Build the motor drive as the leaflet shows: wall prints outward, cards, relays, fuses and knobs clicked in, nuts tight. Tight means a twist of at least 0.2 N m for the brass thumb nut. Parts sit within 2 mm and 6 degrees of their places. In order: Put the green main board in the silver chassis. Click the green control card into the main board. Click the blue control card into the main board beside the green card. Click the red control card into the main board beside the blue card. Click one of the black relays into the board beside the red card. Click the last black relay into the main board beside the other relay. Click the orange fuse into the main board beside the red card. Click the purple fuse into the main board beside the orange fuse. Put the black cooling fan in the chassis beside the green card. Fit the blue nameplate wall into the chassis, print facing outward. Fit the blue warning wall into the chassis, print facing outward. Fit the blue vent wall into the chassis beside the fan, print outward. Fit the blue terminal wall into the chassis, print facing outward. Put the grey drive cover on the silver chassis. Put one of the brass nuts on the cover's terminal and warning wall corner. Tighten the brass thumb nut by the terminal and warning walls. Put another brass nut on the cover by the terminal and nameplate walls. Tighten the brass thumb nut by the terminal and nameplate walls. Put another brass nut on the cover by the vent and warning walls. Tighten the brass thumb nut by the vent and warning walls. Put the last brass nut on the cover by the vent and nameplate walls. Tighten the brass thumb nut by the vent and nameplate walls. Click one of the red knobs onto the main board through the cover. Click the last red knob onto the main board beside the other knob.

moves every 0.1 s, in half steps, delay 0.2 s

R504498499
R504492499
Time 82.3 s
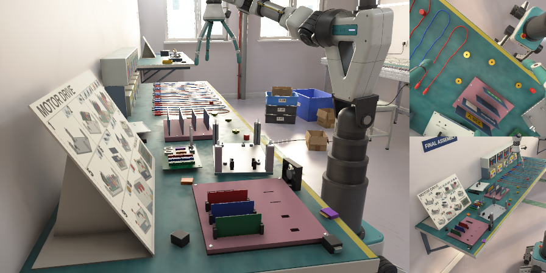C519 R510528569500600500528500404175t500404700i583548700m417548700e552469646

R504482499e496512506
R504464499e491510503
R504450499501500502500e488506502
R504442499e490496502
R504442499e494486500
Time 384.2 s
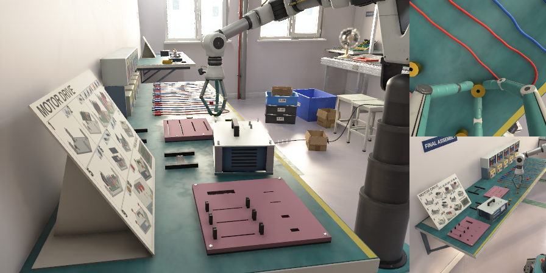C519 R511585586500600500596500529020t500485698i514508699m485509699e585477623

hold
hold
R504480499
R502462495500496500500
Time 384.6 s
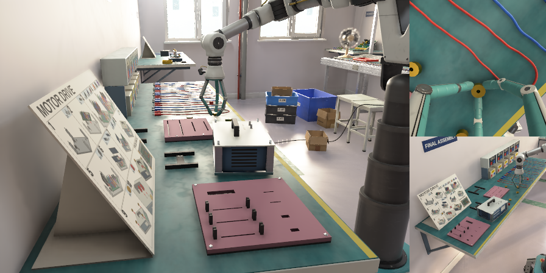C519 R511585586500600500596500529019t500485698i514508699m485509699e585477623

R502448482500484500500
R501446468502468499500
R499456456502454499500
R498466448500444500500
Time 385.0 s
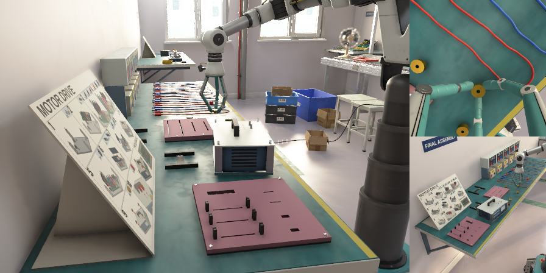C519 R511580585500600500595500532019t500485698i514508698m485509699e586475624

R498474441500438500500
R500478436500432500500
R499480422500416500500
R497478405500400500500
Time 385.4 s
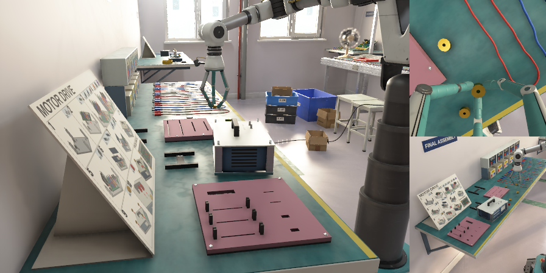C519 R510574577500600500581500559019t500485698i514508698m485509699e583475622

R495474389500382500500e449508459
R494470379500372500500e442506451
R494470374500364500500t500511497i483492494m518489493e436506442
R494470372500362500500t500513496i481490492m520488491e437504440
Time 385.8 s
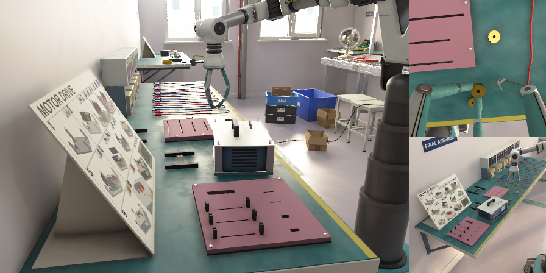C519 R509571562500600500537500593019t500485698i514508698m485509699e576477617

R494470374500362500500t500514495i479489491m522487490
R494470374500362500500
R494470374500362500500i480490492
R494470372498362501500
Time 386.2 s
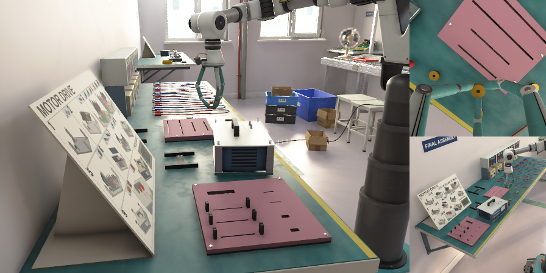C519 R508566540500600500457500590019t500485698i514508698m485508699e565477606

R495470372499362503500
R494470374499364503500
R495472382501372502500e451488414
R495474395501386502500e460490421
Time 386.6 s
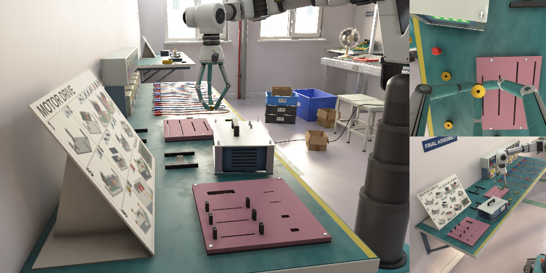C519 R506562518500600500404500529019t500485698i514508698m485508699e555478593

R498478413501406502500e470490435
R499482432501426502500
R500490449500442500500t500508498i486494495m515492494
R500496460500454500500
